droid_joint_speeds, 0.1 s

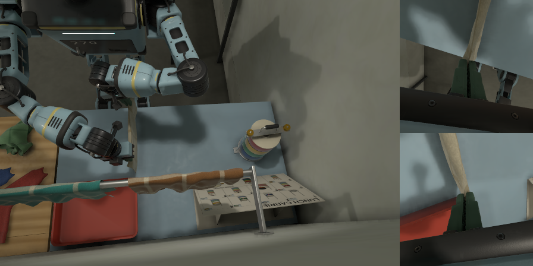R joints 113 -1 -88 62 93 -76 -117, 560 102 156, 0 27 -96, 2 96 27, 2. L joints 124 21 -101 128 95 -94 106, 325 100 157, 0 26 -97, -1 -97 -26, 2. Torso joints 408. Base. Camera 832 251 1106, -35 13 -93, 9 99 10

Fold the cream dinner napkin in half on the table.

[-0.08, 0.19, 0.00, 0.20, -0.05, 0.08, 0.00, 1.00, -0.09, -0.21, -0.05, -0.15, -0.07, 0.01, 0.07, 1.00, 0.000, 0.000, 0.000, 0.00]
